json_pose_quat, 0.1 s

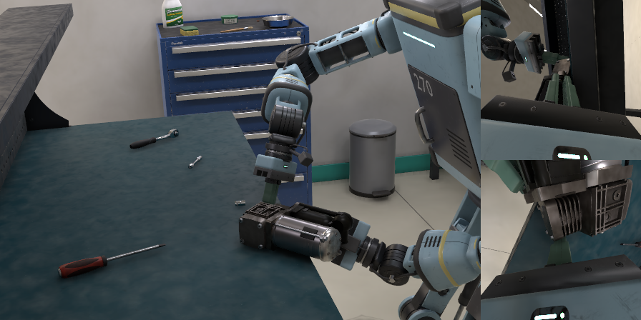R 472 -53 38, 30 29 -91, 62 66 42, 0. L 381 -4 8, 84 -40 37, 51 31 -80, 10. Base. Camera 712 1391 697, -12 -93 -34, -99 14 -5
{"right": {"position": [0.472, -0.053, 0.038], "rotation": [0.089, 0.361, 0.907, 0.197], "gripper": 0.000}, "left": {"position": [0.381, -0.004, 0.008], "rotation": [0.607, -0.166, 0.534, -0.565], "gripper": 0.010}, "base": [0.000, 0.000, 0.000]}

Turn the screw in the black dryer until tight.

{"right": {"position": [0.472, -0.052, 0.038]}, "left": {"position": [0.381, -0.004, 0.007], "rotation": [0.683, -0.087, 0.554, -0.468], "gripper": 0.000}}
